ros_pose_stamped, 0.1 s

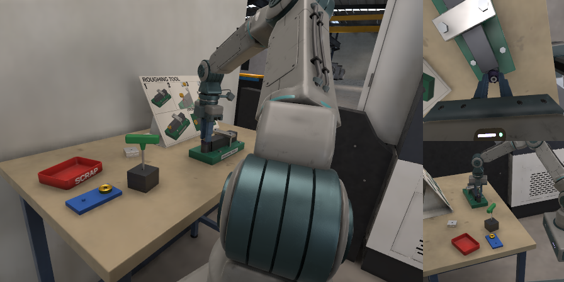R 553 -295 86, 1 0 -100, -100 6 -1, 21. Base. Camera -47 198 338, 71 -62 -32, -63 -77 8
pose: {position: {x: 0.5530, y: -0.2951, z: 0.0861}, orientation: {x: -0.684, y: 0.730, z: -0.005, w: 0.006}}
gripper: {position: 0.0207}
base: {forward: 0.0000, left: 0.0000, turn_left: 0.000}

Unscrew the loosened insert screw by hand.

pose: {position: {x: 0.5528, y: -0.2945, z: 0.0862}, orientation: {x: -0.496, y: 0.868, z: -0.002, w: 0.006}}
